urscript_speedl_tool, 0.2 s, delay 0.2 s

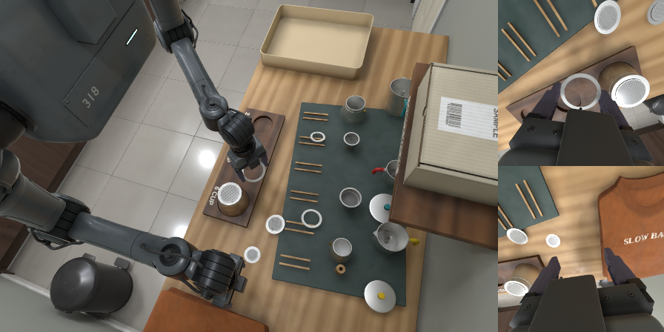R -145 804 77, 0 100 0, -33 0 -94, 86. L -98 850 411, 7 100 -5, -83 3 -56, 75. Base. Camera 970, -12 89 44, 99 13 0

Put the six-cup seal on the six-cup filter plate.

speedl(in_tool([0.000, 0.000, 0.000, 0.00, 0.00, 0.00]), a=5) # right
rq_move(22) # right
speedl(in_tool([0.039, 0.165, -0.006, -0.05, 0.02, 0.00]), a=5) # left
rq_move(59) # left
set_base([0.000, 0.000, 0.00])
